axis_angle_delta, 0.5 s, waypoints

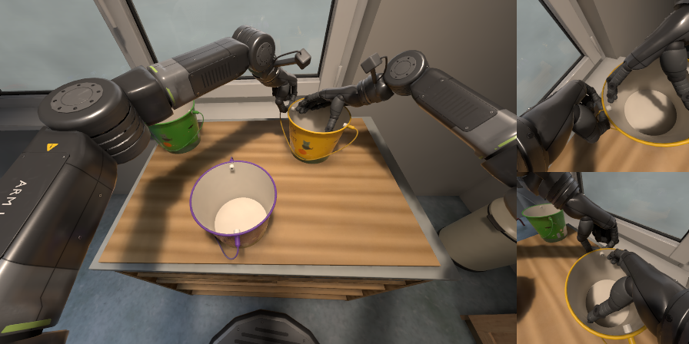R 683 -64 120, -31 48 -82, 83 55 1, 96, tips 12 -13 121, 21 121 114, 4 118 115, -12 122 112, -28 116 93. L 738 8 127, -7 -15 -99, -92 39 0, 0, tips 18 -37 106, 19 -54 108, 6 -45 62, -10 -44 56, -22 -42 51. Base. Head 9 34. Camera 230 12 460, 61 12 -78, 14 -99 -4

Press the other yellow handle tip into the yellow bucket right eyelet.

right position: -0.1 0.1 -0.5; rotation: -0.52 0.68 0.51 0.7; gripper: 5.5; thumb: 0.4 4.2 0.2; index: -0.1 -3.5 1.2; middle: 0.0 -2.1 0.9; ring: -0.1 -1.5 1.0; little: 0.0 -1.1 0.8
left position: 0.1 0.1 0.1; rotation: 0.51 -0.58 0.63 0.1; thumb: 0.0 0.1 0.0; index: 0.0 -0.1 0.0; middle: 0.0 0.0 0.0; ring: 0.0 0.0 0.0; little: 0.0 0.0 0.0
base: 0.0 0.0 0.0
